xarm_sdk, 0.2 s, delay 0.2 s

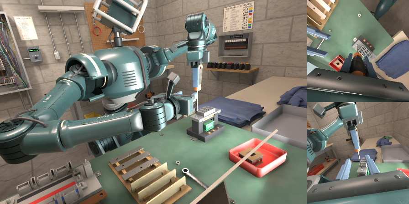R 398 -74 220, -4 100 -5, 100 4 0, 44. L 391 30 240, 0 0 -100, -18 98 0, 33. Base. Camera 643 -582 401, -58 75 -33, 81 58 -10
right.set_servo_cartesian([398.0, -73.7, 220.4, -177.3, -86.9, 89.5])
right.set_gripper_position(342)
left.set_servo_cartesian([391.1, 30.3, 239.7, 179.9, -0.2, -169.4])
left.set_gripper_position(253)
base.move(0.0, 0.0, 0.0)

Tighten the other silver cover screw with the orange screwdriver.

right.set_servo_cartesian([398.0, -73.8, 220.2, -177.4, -86.9, 89.5])
left.set_servo_cartesian([388.1, 31.4, 242.1, 179.9, -0.2, -115.6])
left.set_gripper_position(0)
base.move(-0.1, -0.1, 0.0)
